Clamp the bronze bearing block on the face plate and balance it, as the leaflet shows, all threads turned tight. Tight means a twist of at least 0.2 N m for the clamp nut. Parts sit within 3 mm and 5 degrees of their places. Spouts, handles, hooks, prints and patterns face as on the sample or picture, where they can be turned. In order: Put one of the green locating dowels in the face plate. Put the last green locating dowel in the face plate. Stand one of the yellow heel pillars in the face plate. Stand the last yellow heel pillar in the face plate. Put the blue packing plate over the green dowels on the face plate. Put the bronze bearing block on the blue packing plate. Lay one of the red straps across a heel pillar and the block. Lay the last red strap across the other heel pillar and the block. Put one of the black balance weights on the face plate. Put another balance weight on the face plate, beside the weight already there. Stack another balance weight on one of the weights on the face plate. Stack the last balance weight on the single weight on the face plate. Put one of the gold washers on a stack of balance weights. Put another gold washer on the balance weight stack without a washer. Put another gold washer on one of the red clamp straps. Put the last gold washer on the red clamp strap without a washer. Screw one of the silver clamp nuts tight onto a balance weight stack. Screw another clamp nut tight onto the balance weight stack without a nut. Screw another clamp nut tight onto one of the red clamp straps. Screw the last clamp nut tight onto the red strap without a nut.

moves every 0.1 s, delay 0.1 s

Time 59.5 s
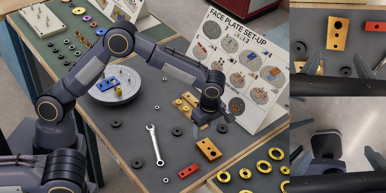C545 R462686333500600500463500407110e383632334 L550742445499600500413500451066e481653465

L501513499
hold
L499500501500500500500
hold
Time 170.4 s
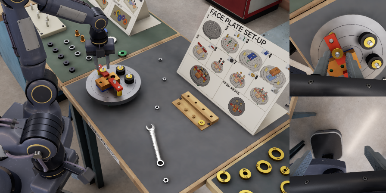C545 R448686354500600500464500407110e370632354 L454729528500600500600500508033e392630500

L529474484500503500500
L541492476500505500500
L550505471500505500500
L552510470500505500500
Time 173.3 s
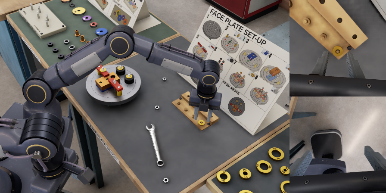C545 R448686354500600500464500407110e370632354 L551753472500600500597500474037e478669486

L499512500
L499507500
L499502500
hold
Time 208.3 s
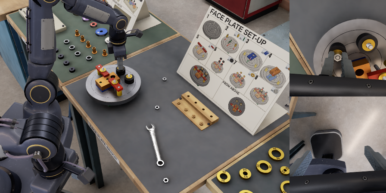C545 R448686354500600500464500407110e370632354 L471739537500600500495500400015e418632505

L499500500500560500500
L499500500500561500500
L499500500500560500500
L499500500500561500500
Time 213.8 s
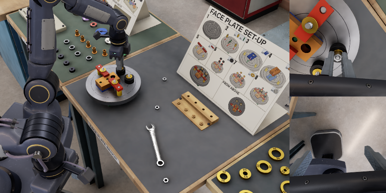C545 R448686354500600500464500407110e370632354 L471739537500600500536500593015e418632505

L499499500500549500500
L499499500500558500500
L499499500500562500500
L499499500500563500500
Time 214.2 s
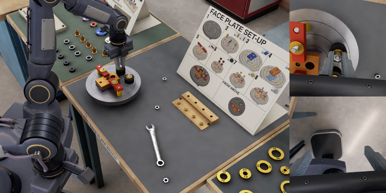C545 R448686354500600500464500407110e370632354 L471739537500600500590500543015e418632505

L499499500500564500500
L499499499500564500500
L499499499500564500500
L499499500500557500500
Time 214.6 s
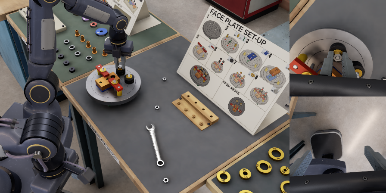C545 R448686354500600500464500407110e370632354 L471739537500600500590500455015e418632505

L499500500500544500500
L499500500500530500500
L499500499500516500500
hold
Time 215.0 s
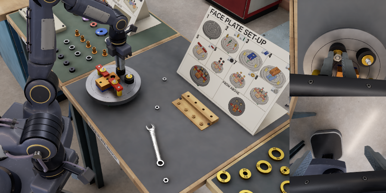C545 R448686354500600500464500407110e370632354 L471739537500600500563500422016e418632505

hold
L499500500500502500510
hold
hold
hold
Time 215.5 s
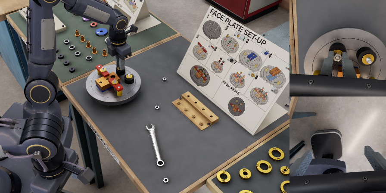C545 R448686354500600500464500407110e370632354 L471739537500600500562500422016e418632505

hold
hold
hold
hold
L499488500
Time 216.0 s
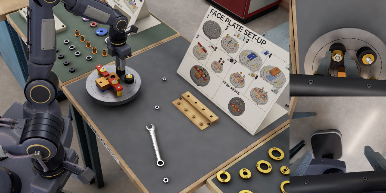C545 R448686354500600500464500407110e370632354 L471739537500600500561500421026e418632505

L502478500
L511473500500499500500
L522478500500499500503
L536490501500498500500
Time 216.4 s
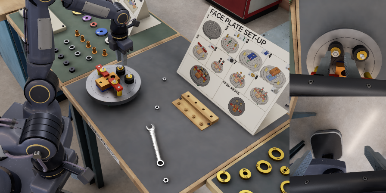C545 R448686354500600500464500407110e370632354 L476730537500600500562500421026e416632505

L546505502500497500500
L554514502500497500500e557515498
L555517502500497500500
L554517502500497499500
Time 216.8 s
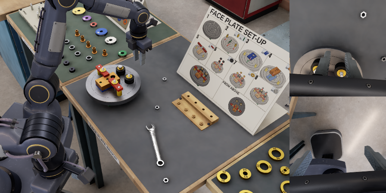C545 R448686354500600500464500407110e370632354 L497734537499600500565500424029e437637505

L552518502500497499500
L544520502500498499500
L532522502500498499500
L518522501
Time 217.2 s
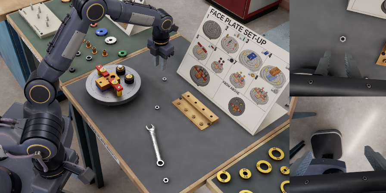C545 R448686355500600500464500407110e370632354 L516743538500600500567500426029e455648505

L508520500
L502511500
hold
L499499500
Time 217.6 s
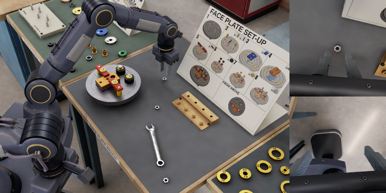C545 R448686355500600500464500407110e370632354 L519749538500600500568500426029e459651505

hold
L499500500
L499506500500498500500
L499514500500497500500
L498519500500497500500
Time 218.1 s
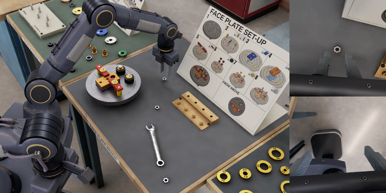C545 R448686354500600500464500407110e370632354 L519751538500600500569500428029e459652505

L498521500500497500500
L499517500
L499511500
L499505500
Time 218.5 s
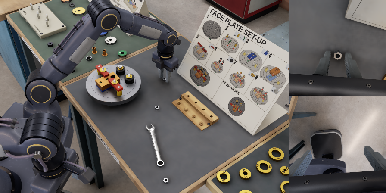C545 R448686355500600500464500407110e370632354 L519759538500600500571500430029e463656506

hold
hold
L499499500500500500471
hold
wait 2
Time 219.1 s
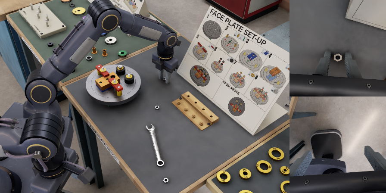C545 R448686355500600500464500407110e370632354 L519760539500600500571500430029e463656506

hold
hold
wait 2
L498489499501498500500
L496479498501495500500
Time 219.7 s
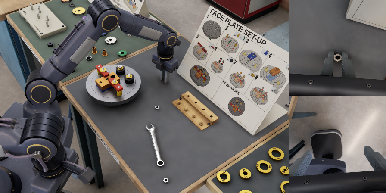C545 R448686355500600500464500407110e370632354 L518760539500600500571500430015e462655506

L489472495500485500500
L482471493500475500500
L478474491500469500500
L476480490500466500500
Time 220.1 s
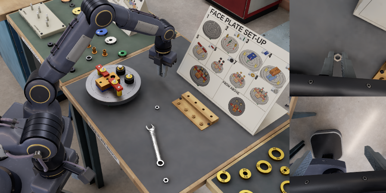C545 R448686355500600500464500407110e370632354 L513748537500600501587500451015e455647502

L476484490499466500500
L476484490499465500500
L476484491500465500500
L476484491500465500500
